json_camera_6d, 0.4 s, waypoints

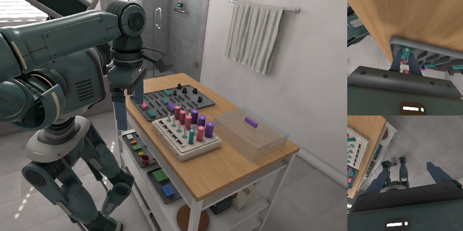R -102 -11 540, -5 84 53, -18 52 -84, 110. L -226 -124 1362, 32 94 -13, 87 -23 44, 20. Base. Camera 662, 5 -84 -53
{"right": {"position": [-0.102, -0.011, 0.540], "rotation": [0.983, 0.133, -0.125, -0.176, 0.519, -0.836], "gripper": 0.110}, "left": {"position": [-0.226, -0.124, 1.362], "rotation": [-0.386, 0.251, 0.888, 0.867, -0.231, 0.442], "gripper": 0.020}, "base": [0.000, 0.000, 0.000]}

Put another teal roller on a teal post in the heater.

{"right": {"position": [-0.102, -0.011, 0.540], "rotation": [0.983, 0.133, -0.125, -0.176, 0.519, -0.837], "gripper": 0.110}, "left": {"position": [-0.225, -0.147, 1.346], "rotation": [-0.379, 0.250, 0.891, 0.871, -0.227, 0.435], "gripper": 0.000}, "base": [0.000, 0.000, 0.000]}
